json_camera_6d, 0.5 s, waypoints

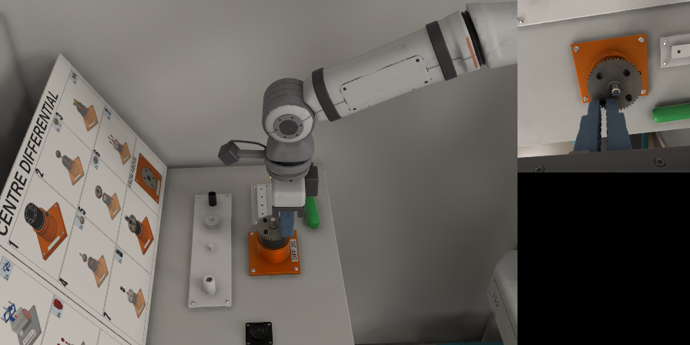R 45 85 994, 2 76 65, 1 -65 76, 5. Base. Camera 794, -2 -76 -65
{"arm": {"position": [0.045, 0.085, 0.994], "rotation": [-1.000, 0.005, 0.022, 0.013, -0.652, 0.758], "gripper": 0.005}, "base": [0.000, 0.000, 0.000]}

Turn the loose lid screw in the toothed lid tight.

{"arm": {"position": [0.040, 0.090, 0.990], "rotation": [-0.388, -0.595, 0.704, 0.922, -0.265, 0.283], "gripper": 0.000}, "base": [0.000, 0.000, 0.000]}
